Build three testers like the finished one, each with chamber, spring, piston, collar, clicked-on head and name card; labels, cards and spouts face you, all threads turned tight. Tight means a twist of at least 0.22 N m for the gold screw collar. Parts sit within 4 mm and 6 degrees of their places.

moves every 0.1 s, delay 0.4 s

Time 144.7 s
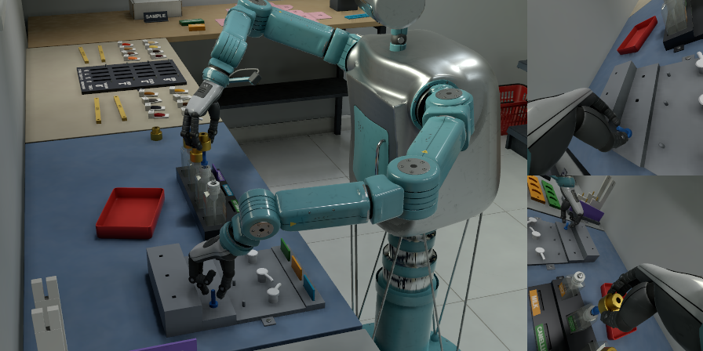C526 R461661631499600501432500427027t515524624i524566625m507567625e489608721 L472695530500600500592500461007t515469624i515437625m507457574e563641531

R500510500
R500507500
R500507501
R500506501
R500506500
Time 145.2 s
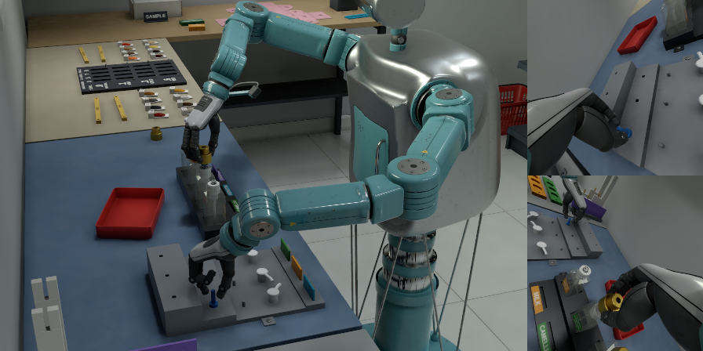C526 R461669631500600500432500427027t515524624i524566625m507567625e488613722 L472695530500600500592500461007t515469624i515437625m507457574e563641531

R500505500
R500505500
R500507500
R500506500e500499498
hold
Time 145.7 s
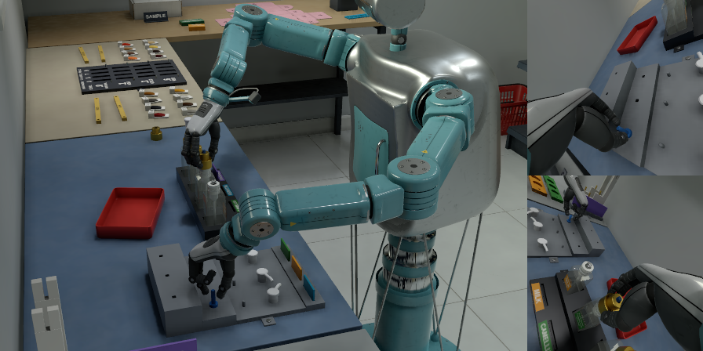C526 R461673631500600500432500427027t515524624i524566625m507567625e487615722 L472695530500600500592500461007t515469624i515437625m507457574e563641531

hold
R500503500
hold
Rt505528490i497485495
R501501500
